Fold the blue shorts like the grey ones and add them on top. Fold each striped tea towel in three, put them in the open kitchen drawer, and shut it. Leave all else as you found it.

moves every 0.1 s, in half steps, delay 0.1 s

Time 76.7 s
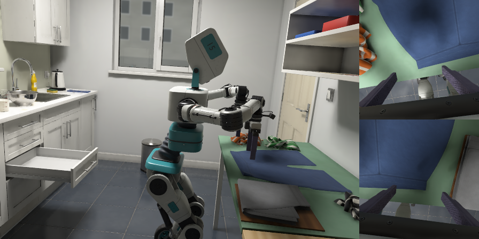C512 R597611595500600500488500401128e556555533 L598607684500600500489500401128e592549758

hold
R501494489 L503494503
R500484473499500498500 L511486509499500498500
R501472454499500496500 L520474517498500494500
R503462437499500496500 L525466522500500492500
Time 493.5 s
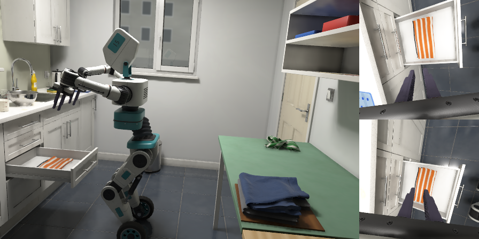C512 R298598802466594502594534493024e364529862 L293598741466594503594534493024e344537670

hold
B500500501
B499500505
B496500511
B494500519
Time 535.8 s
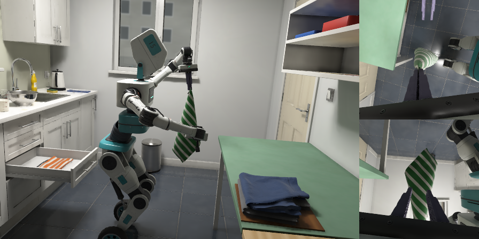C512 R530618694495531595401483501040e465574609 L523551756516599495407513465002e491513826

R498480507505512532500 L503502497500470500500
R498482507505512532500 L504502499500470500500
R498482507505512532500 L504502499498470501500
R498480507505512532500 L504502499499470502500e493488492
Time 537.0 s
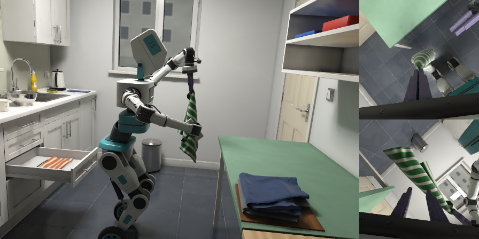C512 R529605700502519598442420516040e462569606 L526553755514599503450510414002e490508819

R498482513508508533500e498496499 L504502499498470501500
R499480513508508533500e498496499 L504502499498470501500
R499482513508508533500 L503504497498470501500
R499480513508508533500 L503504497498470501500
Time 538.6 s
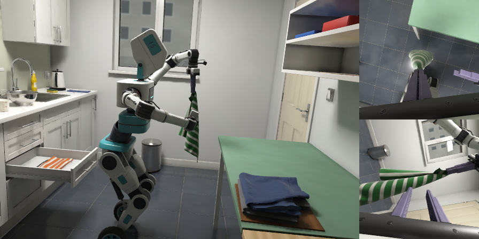C512 R528588713510501599540409497037e461565606 L529555753507599508538505408002e487503812

R501480516509504533500 L504504499500468500500
R501480516510504535500 L504504499500470500500
R499482517510504535500 L503502497498470499500
R499482517509502533500 L503502497498470499500
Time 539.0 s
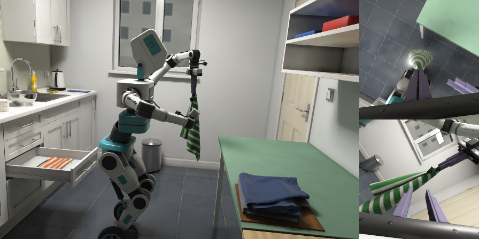C512 R528584716514497599562423489037e462564606 L530556753505600508559504419002e488503810

R499480517509502533500 L504502499498470501500
R499480519511500532500 L504502499498470501500e495494489
R500480521511500532500 L504504499500470500500
R500480521511500532500 L504502499499470498500
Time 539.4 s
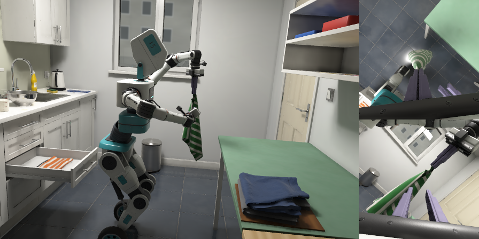C512 R528580720515493599579442484037e463564606 L530557752503600508576503435002e487502808

R498480521511500532500e509492504 L504502499499470498500
R500480521513500532500e509492504 L504502499498468499500
R499480519514498533500 L503504497498468501500
R499482519512498534500 L503504497498470501500
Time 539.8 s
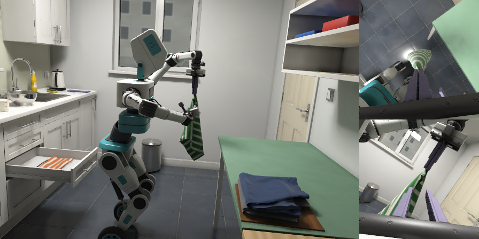C512 R528575725517488598591465480037e465563608 L531557752501600508589502455002e486501807

R500480521511500532500 L504504499500470500500
R500480521511500532500 L504502499499470498500
R499482519511498532500 L503502497498470499500
R501484516510500526500 L501502498498474501500e494494493
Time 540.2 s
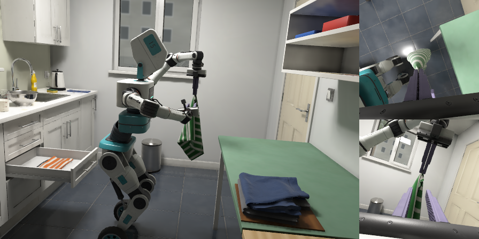C512 R528571729520484597597491478037e467563609 L532558751500600507597502476002e486501806

R499488513507500519500 L502500499500482500500
R500494506505500509500 L502500499500490500500
hold
R500500500 L500500500
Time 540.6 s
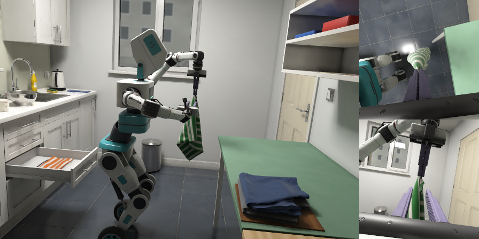C512 R528570731521483596598500478037e468563609 L532558751499600507599502485002e486500804

hold
hold
hold
hold
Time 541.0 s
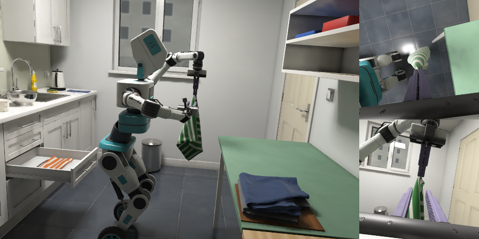C512 R528570731521482596598500478037e468563609 L532558751499600507599502485002e486500805

hold
hold
hold
hold
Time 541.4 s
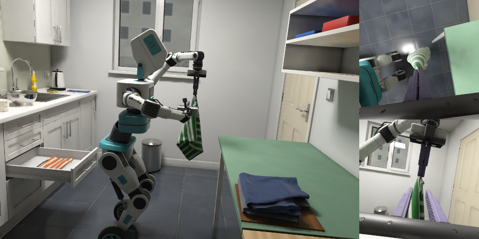C512 R528570731521482596598500478037e468563609 L532558751499600507599502485002e486500805

hold
hold
hold
hold
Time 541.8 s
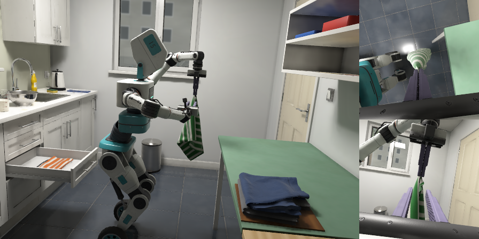C512 R528570731521482596598500478037e468563609 L532558751499600507599502485002e486500805

hold
hold
hold
hold
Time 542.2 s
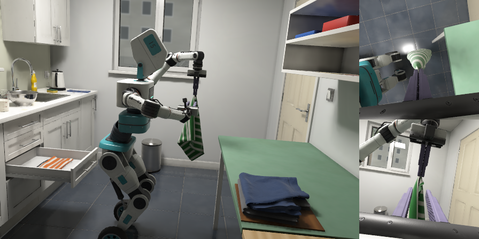C512 R528570731521482596598500478037e468563609 L532558751499600507599502485002e486500805

hold
hold
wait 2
R504496507500500500497
R507492517
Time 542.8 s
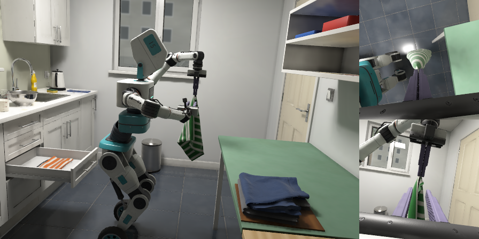C512 R528570731521482596598500478037e468563609 L532558751499600507599502485002e486500805

R512490528
R514488533
R514488535
R514488535500500500497
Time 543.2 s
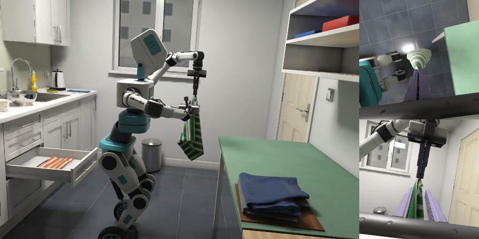C512 R530567737521482596598500478034e474564613 L532558751499600507599502485002e486500805

R512490536
R511492537
R505494532
R505496524
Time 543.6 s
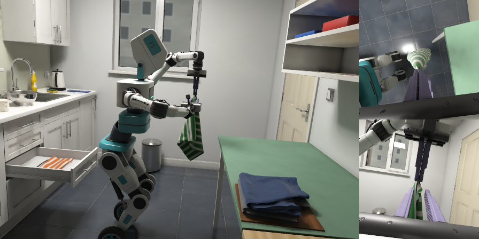C512 R533565745521483596598500479031e480565618 L532558751499600507599502485002e486500804

R503498512
hold
hold
hold
